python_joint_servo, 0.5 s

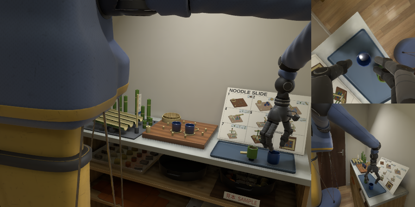R joints 94 92 -121 101 -64 -5 -30, 463 -766 894, 0 0 -100, -61 79 0, 60, tips 0 -42 177, 15 40 178, -15 41 178. Torso joints 860. Base. Camera -751 -500 1341, 94 22 -24, 23 -97 3
arm.servo_j([1.642, 1.609, -2.105, 1.761, -1.117, -0.094, -0.527])
arm.gripper.move(0.060)
arm.move_thumb(0.000, -0.042, 0.177)
arm.move_index(0.015, 0.040, 0.178)
arm.move_middle(-0.015, 0.041, 0.178)
torso.move(0.860)
base.move(0.000, 0.000, 0.000)

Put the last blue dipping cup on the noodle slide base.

arm.servo_j([1.642, 1.607, -2.113, 1.761, -1.108, -0.098, -0.526])
arm.gripper.move(0.061)
arm.move_thumb(0.000, -0.043, 0.177)
arm.move_middle(-0.015, 0.040, 0.178)
torso.move(0.859)
